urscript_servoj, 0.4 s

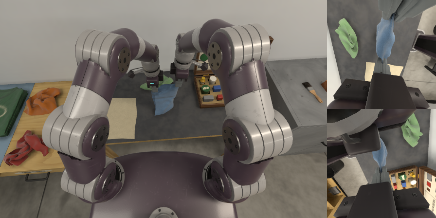R joints -15 21 27 83 3 48 -77, 477 -70 252, 1 5 -100, 100 0 1, 6. L joints -18 25 29 81 4 43 -75, 475 41 212, 2 -6 -100, -100 0 -2, 3. Torso joints 831. Base. Head 0 60. Camera 10 0 830, 50 0 -87, 0 -100 0
servoj([-0.2568, 0.3604, 0.4682, 1.4434, 0.0561, 0.8442, -1.3462]) # right
rq_move(238) # right
servoj([-0.3185, 0.4351, 0.5074, 1.4182, 0.0741, 0.7479, -1.3076]) # left
rq_move(246) # left
set_torso([0.831])
set_base([0.000, 0.000, 0.0000])
set_head([-0.0006, 1.0509])

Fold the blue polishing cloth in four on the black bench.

servoj([-0.2900, 0.1643, 0.4963, 1.6202, 0.0565, 0.8421, -1.3149]) # right
rq_move(235) # right
servoj([-0.3562, 0.2440, 0.5384, 1.5912, 0.0744, 0.7409, -1.2717]) # left
rq_move(253) # left
